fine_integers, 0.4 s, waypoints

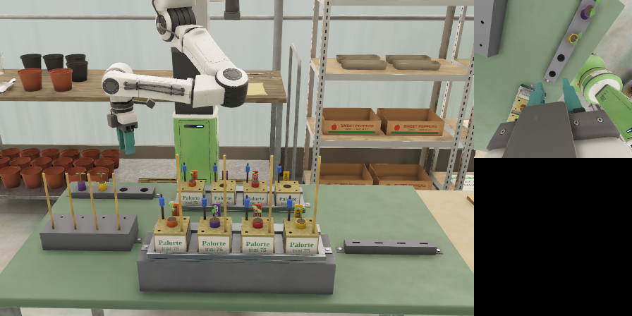R 600 -131 181, 0 1 -100, -79 -62 0, 38. Base. Camera 1903 263 738, -91 -3 -41, -4 100 0
60031,-13083,18150,-28184,13755,14,3820,0,0,0

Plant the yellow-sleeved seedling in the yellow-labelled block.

58870,-20483,15213,-24416,19730,31,3820,-2,-16,0
